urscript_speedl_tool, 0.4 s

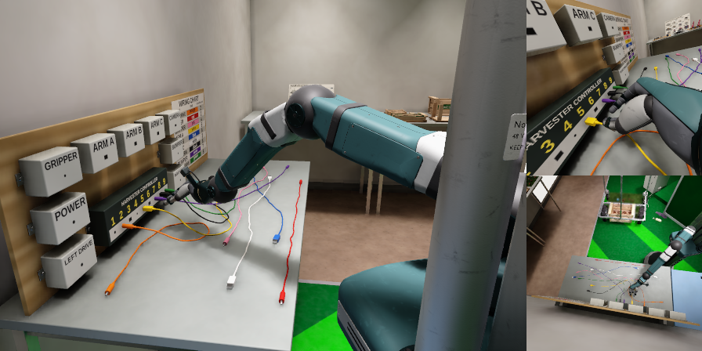R -283 393 990, -86 49 10, 8 -6 100, 4, tips 15 34 124, 15 63 125, 6 43 74. Base. Camera 491, 0 31 95, 100 1 0

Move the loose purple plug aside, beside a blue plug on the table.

speedl(in_tool([0.023, -0.005, -0.063, 0.02, -0.50, -0.50]), a=5)
rq_move(255)
set_thumb([0.000, 0.011, 0.000])
set_index([0.001, -0.012, 0.000])
set_middle([0.000, 0.000, 0.000])
set_base([0.000, 0.000, 0.000])
